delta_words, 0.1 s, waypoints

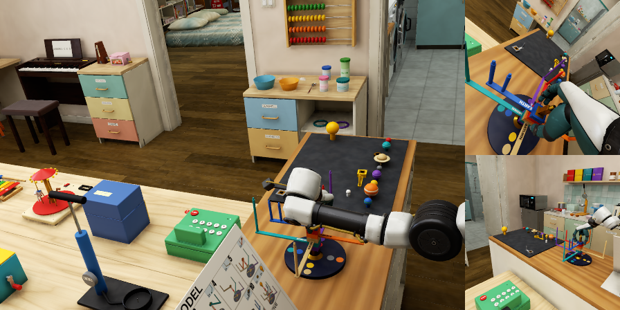R 130 762 990, 1 100 1, 42 -1 91, 50, tips 15 14 124, 24 79 126, 7 79 125, -10 41 58, -22 40 53. Base. Camera 894, -6 46 88, 99 13 0

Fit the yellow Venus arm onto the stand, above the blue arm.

R right 2 up 51 away 1 cw 1 open 1t500500500i500501500m500501500r500501506l501499506 B500500500
